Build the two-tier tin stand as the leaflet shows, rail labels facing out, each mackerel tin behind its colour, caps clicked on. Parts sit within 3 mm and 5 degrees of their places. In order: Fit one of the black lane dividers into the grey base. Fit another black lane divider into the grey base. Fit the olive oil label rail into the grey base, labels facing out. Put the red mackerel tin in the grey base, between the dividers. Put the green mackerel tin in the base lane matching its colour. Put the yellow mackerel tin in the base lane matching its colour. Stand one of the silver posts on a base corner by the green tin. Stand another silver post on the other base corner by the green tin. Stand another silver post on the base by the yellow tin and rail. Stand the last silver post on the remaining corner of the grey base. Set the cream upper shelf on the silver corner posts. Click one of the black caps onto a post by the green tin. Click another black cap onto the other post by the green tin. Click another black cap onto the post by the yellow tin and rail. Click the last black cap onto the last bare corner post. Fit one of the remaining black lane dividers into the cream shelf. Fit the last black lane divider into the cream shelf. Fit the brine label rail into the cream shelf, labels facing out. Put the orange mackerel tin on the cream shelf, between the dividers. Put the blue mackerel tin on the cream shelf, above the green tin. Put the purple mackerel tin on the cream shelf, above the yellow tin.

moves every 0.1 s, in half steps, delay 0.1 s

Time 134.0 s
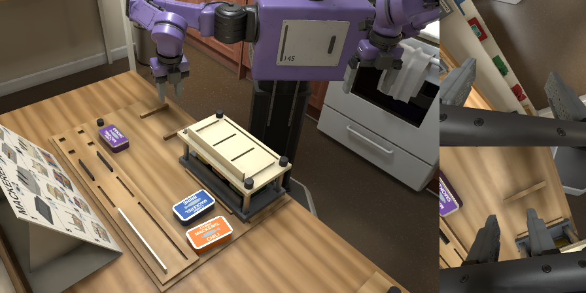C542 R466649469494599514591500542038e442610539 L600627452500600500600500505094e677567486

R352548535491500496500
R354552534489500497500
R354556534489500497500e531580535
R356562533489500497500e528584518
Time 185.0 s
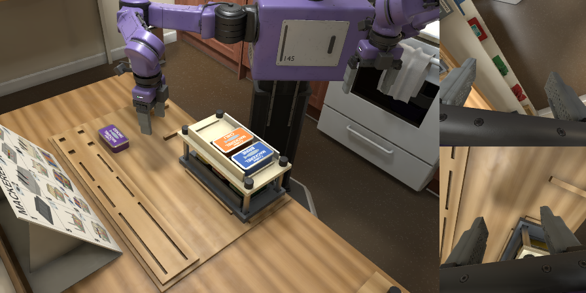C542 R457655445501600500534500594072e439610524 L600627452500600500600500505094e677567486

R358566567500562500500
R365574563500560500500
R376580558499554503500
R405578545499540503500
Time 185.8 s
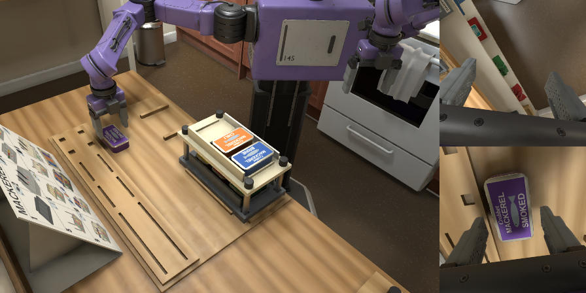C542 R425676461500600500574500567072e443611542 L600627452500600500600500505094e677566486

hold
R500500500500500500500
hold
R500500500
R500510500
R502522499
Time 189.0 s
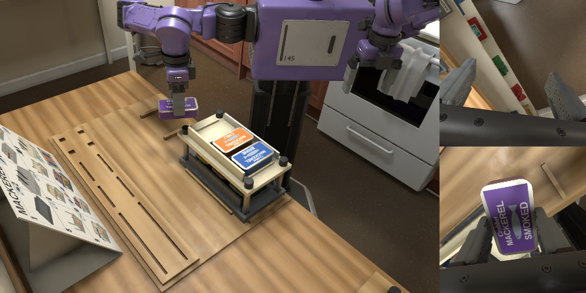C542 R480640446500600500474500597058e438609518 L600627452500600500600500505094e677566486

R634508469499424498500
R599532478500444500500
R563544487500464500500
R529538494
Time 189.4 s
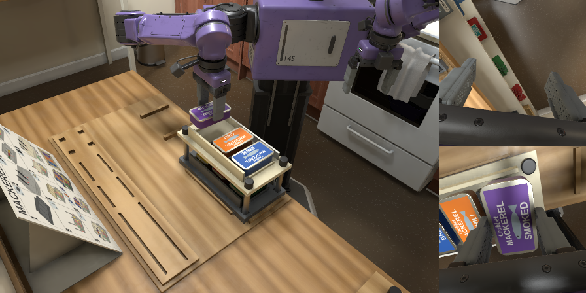C542 R500641441500600500439500579058e441610497 L600627452500600500600500505094e677566486

R511524498
hold
hold
hold
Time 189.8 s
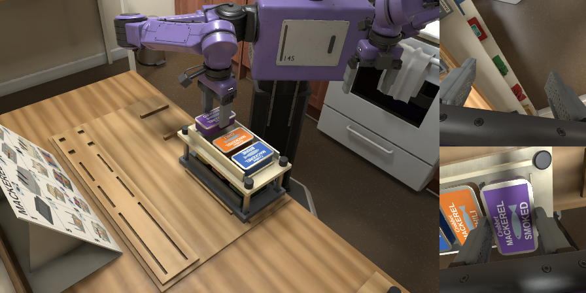C542 R502646440500600500435500576058e442611495 L600627452500600500600500505094e677566486

hold
R500510500
R500520500501498497500
R501532502
R498536501
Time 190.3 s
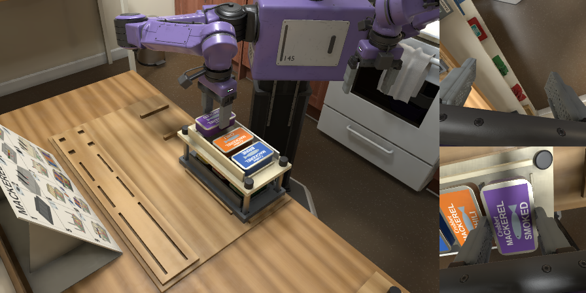C542 R502647440500600500435500576058e442611495 L600627452500600500600500505094e677566486

R499532503500500500500
R499524503500500500510
R499514503500500500503
hold
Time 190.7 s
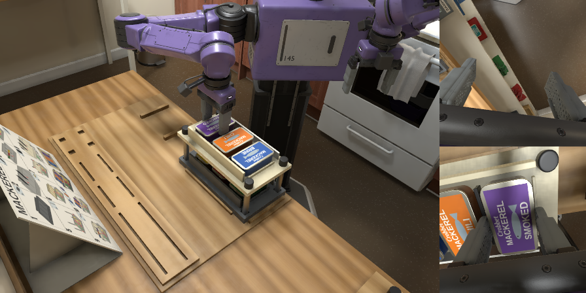C542 R502652441501600501435500576068e441612496 L600627452500600500600500505094e677566486

hold
hold
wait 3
R502500496
R506498494
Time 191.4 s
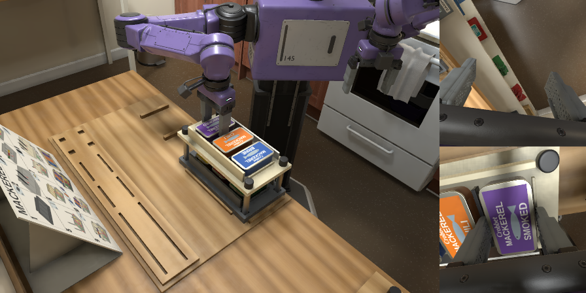C542 R502653441501600501435500576061e441612497 L600627452500600500600500505094e677566486

R504492495
R502482496e500504493
R500470500e501500490
R500454500e503498489
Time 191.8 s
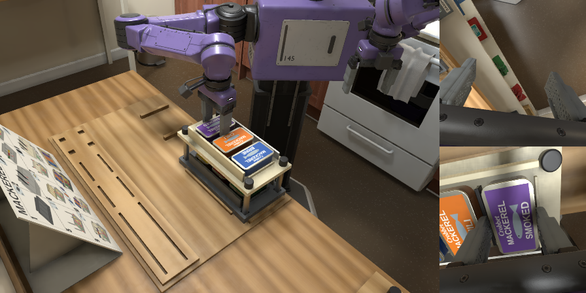C542 R503652440501600501435500576061e442612496 L600627452500600500600500505094e677567486

R496428500e505490485
R488404500
R469388500
R454388498500500500533
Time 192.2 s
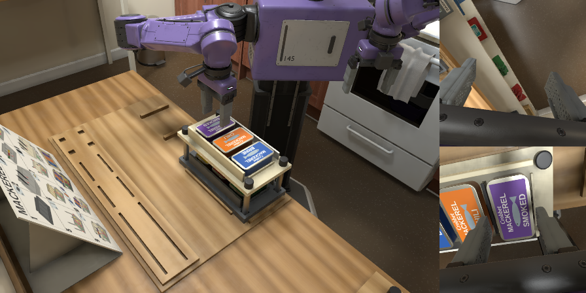C542 R502642440501600501435500576061e442611494 L600627452500600500600500505094e677566486

R448408500
R452434499
R469462500
R484482501
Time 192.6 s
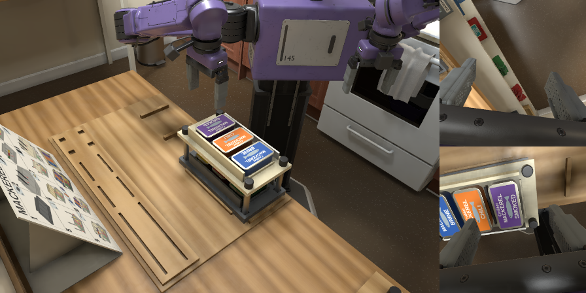C542 R495627440501600500435501576094e442608495 L600627452500600500600500505094e677566486

hold
hold
hold
R500500500
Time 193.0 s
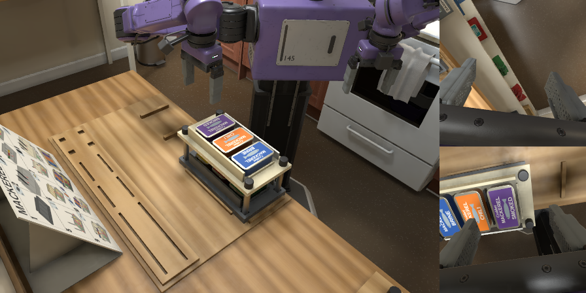C542 R493625440501600501435500576094e442607495 L600627452500600500600500505094e677566486

hold
hold
hold
hold
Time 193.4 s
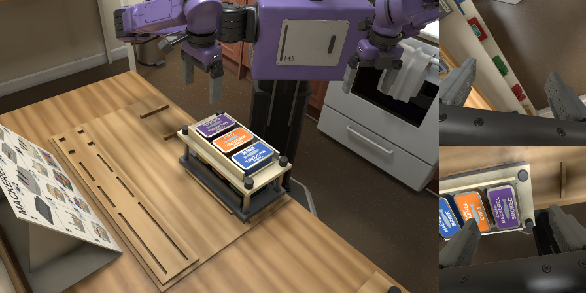C542 R493625440501600501435500576094e442607495 L600627452500600500600500505094e677566486

hold
hold
hold
hold
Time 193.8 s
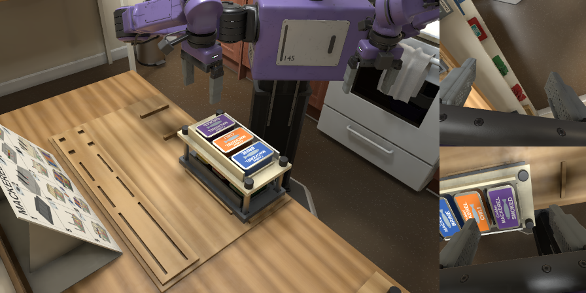C542 R493625440501600501435500576094e442607495 L600627452500600500600500505094e677566486

done
